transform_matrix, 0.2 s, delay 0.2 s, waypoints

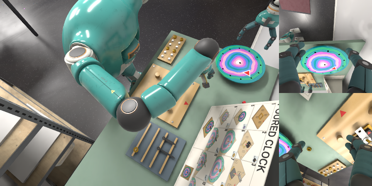R 490 -38 940, 2 11 -99, -76 -64 -9, 110, tips 0 -64 146, 12 63 147, -12 62 147. L 666 288 929, -2 -22 -97, 99 -17 2, 110, tips 0 64 146, 12 -63 147, -12 -63 146. Base. Camera 489 -436 1594, -27 33 -90, 88 46 -10
right matrix: 0.647 -0.762 0.024 0.490 -0.759 -0.641 0.110 -0.038 -0.068 -0.089 -0.994 0.940; gripper: 0.110; thumb: 0.000 -0.064 0.146; index: 0.012 0.063 0.147; middle: -0.012 0.062 0.147
left matrix: 0.170 0.985 -0.016 0.666 0.960 -0.169 -0.222 0.288 -0.222 0.023 -0.975 0.929; gripper: 0.110; thumb: 0.000 0.064 0.146; index: 0.012 -0.063 0.147; middle: -0.012 -0.063 0.146
base: 0.000 0.000 0.000

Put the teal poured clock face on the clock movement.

right matrix: 0.346 -0.937 0.045 0.545 -0.927 -0.334 0.168 -0.003 -0.143 -0.100 -0.985 0.935; gripper: 0.109; middle: -0.012 0.063 0.147
left matrix: 0.176 0.984 -0.014 0.665 0.959 -0.175 -0.224 0.287 -0.223 0.026 -0.974 0.930; middle: -0.012 -0.063 0.147
